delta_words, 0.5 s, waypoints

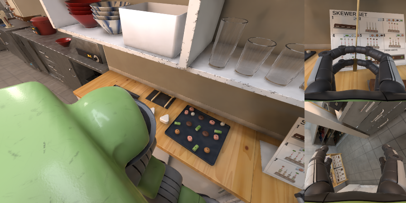R 477 571 -510, -6 66 -75, -39 68 62, 126, tips 18 -74 147, 18 74 147, -18 74 147, -18 -74 147. L 587 531 82, 60 1 80, 80 0 -60, 0, tips 19 6 130, 18 -5 130, -18 -10 131, -18 12 131. Base. Head 58 45. Camera 673, 0 70 71, 100 0 0

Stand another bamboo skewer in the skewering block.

R right 3 down 2 near 2 tipaway 0t500500500i500500500m500500500r500500500 L right 3 down 1 near 2 tipaway 0t500495497i500508495m500515490r500482487 B525416500
